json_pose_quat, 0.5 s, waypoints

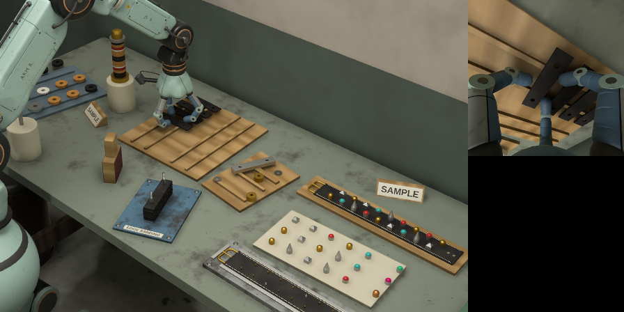R 510 -71 16, -1 -1 -100, 100 -2 -1, 42, tips 0 -29 133, 25 14 133, -25 14 133. Base. Camera -756 -1235 1133, 65 49 -58, 62 -78 2
{"arm": {"position": [0.510, -0.071, 0.016], "rotation": [0.002, -0.713, -0.702, 0.006], "gripper": 0.042, "thumb": [0.000, -0.029, 0.133], "index": [0.025, 0.014, 0.133], "middle": [-0.025, 0.014, 0.133]}, "base": [0.000, 0.000, 0.000]}

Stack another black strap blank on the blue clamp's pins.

{"arm": {"position": [0.509, -0.071, 0.013], "rotation": [0.001, -0.713, -0.702, 0.006], "gripper": 0.028, "thumb": [0.000, -0.024, 0.131], "index": [0.017, 0.010, 0.131], "middle": [-0.017, 0.010, 0.131]}}
